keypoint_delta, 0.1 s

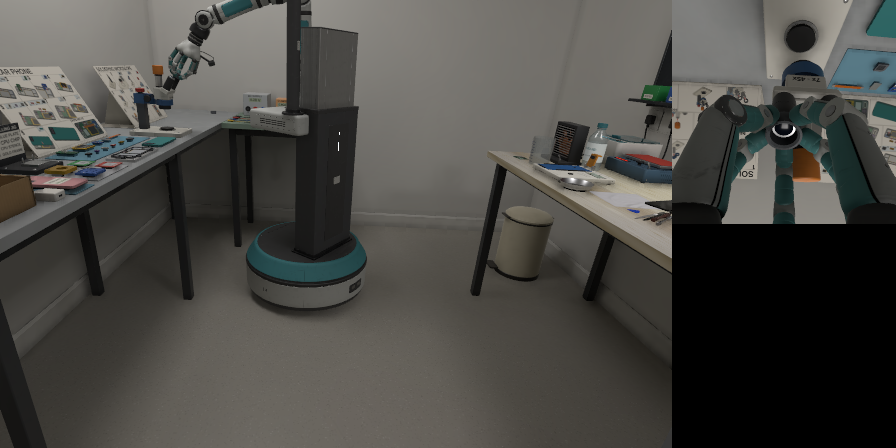R -674 83 1824, -51 86 -1, -65 -39 -65, 27, tips 0 -21 146, 20 -6 146, 12 18 146, -13 19 146, -21 -7 145. Base. Camera 1097, 2 38 93, 100 -5 0

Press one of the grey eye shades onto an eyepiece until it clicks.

R498505499490494491509506510t500524485i467508477m481472477r520470476l530512479 B500500500
